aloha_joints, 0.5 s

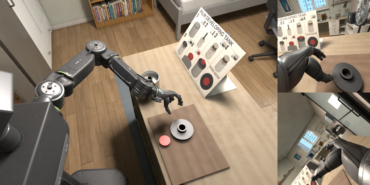R joints 17 25 -5 119 61 -37 75, 550 -130 286, 27 95 14, 96 -27 -1, 81, tips 13 -10 103, 18 89 104, 3 90 105, -11 90 102, -24 88 86. L joints 68 69 -80 120 34 -62 113, 547 270 112, 33 -38 -87, -77 -64 -2, 56, tips 13 -5 104, 20 -74 106, 5 -74 105, -8 -34 56, -18 -33 50. Torso joints 698. Base. Camera 446 -227 887, -7 61 -79, 100 -2 -10
[1.178, 1.207, -1.390, 2.086, 0.592, -1.086, 1.973, 0.70, 0.013, -0.005, 0.104, 0.020, -0.074, 0.106, 0.005, -0.074, 0.105, -0.008, -0.034, 0.056, -0.018, -0.033, 0.050, 0.301, 0.444, -0.083, 2.080, 1.068, -0.648, 1.314, 1.00, 0.013, -0.010, 0.103, 0.018, 0.089, 0.104, 0.003, 0.090, 0.105, -0.011, 0.090, 0.102, -0.024, 0.088, 0.086, 0.698, 0.000, 0.000, 0.000]

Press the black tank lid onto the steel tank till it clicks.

[1.062, 0.974, -1.388, 1.992, 0.356, -1.158, 2.248, 0.70, 0.013, -0.005, 0.104, 0.020, -0.074, 0.106, 0.005, -0.074, 0.105, -0.008, -0.034, 0.056, -0.017, -0.033, 0.050, 0.300, 0.445, -0.083, 2.082, 1.068, -0.648, 1.314, 1.00, 0.013, -0.010, 0.103, 0.018, 0.089, 0.104, 0.003, 0.090, 0.105, -0.011, 0.090, 0.102, -0.024, 0.088, 0.086, 0.698, 0.000, 0.000, 0.000]
